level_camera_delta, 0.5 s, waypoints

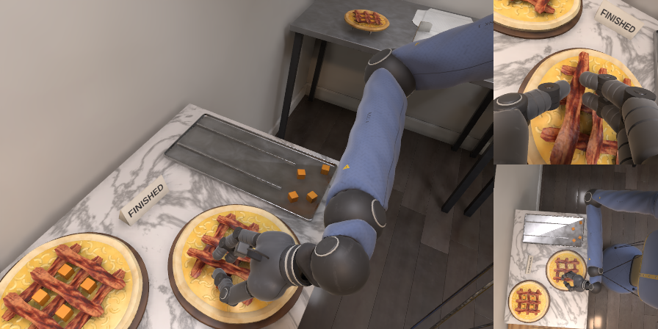R -3 612 323, -59 72 36, 27 -25 93, 13, tips 0 -19 176, 15 14 177, -15 19 178. Base. Camera 702, 5 72 69, 100 -6 0

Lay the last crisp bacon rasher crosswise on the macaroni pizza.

R500512500500500500487t500502500i500501500m500495499 B500500501
